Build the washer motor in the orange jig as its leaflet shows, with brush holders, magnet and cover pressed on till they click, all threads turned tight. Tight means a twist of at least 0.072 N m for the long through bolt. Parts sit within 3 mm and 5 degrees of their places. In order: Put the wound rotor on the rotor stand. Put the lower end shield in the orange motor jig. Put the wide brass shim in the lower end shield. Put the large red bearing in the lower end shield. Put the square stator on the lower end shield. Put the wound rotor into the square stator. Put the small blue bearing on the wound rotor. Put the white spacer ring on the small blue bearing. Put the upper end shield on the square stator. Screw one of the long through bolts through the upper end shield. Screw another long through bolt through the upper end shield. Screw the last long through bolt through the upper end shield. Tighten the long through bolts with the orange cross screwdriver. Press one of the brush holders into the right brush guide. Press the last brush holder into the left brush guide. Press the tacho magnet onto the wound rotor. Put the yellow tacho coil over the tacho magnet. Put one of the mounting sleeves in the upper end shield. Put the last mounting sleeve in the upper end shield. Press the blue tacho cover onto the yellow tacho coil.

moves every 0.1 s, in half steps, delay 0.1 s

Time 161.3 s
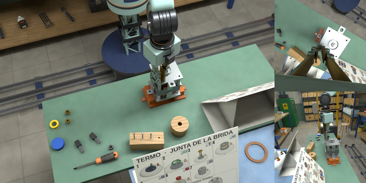C557 R524767441500600500575500566015e507602525

R500500500498414500500
R500500500498414500500
R500500500500414500500
R500500498500414500500
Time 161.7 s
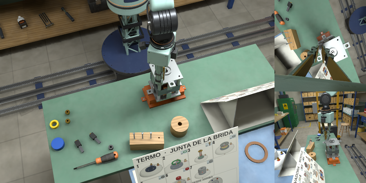C557 R524767441500600500515500599015e507602525

R500500500500414500500
R500500500500414500500
R500502500500414500500
R500500500500414500500
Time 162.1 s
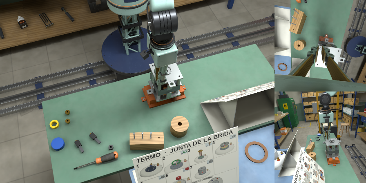C557 R524767441500600500462500592015e507602525

R500500500500414500500
R500500500500414500500
R500500500500414500500
R500500500500414500500
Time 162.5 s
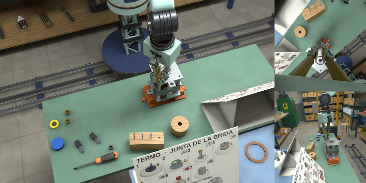C557 R524767441500600500415500553015e507602525

R500500500500416500500
R500502500500442500500
R500500500
hold
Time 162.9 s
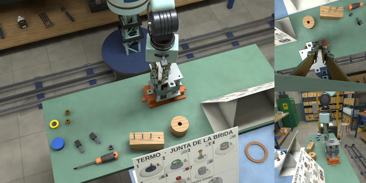C557 R524767441500600500400500506015e507602525

hold
R500500500500500500485
hold
hold
hold
